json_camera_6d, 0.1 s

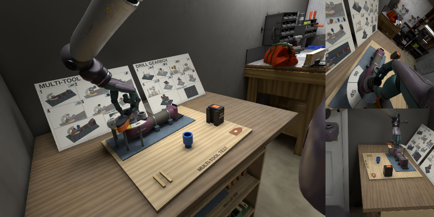R -133 6 590, 11 91 40, 82 -31 47, 25, tips 14 26 124, 24 66 126, 5 65 125, -10 42 56, -22 42 51. Base. Camera 373, -12 -91 -40
{"arm": {"position": [-0.133, 0.006, 0.590], "rotation": [-0.555, -0.276, 0.785, 0.824, -0.311, 0.473], "gripper": 0.025, "thumb": [0.014, 0.026, 0.124], "index": [0.024, 0.066, 0.126], "middle": [0.005, 0.065, 0.125], "ring": [-0.010, 0.042, 0.056], "little": [-0.022, 0.042, 0.051]}, "base": [0.000, 0.000, 0.000]}

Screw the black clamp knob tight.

{"arm": {"position": [-0.133, 0.004, 0.590], "rotation": [-0.569, -0.269, 0.777, 0.814, -0.317, 0.486], "gripper": 0.029, "thumb": [0.014, 0.023, 0.124], "index": [0.024, 0.069, 0.126], "middle": [0.005, 0.068, 0.125], "ring": [-0.009, 0.041, 0.057], "little": [-0.022, 0.041, 0.052]}, "base": [0.000, 0.000, 0.000]}
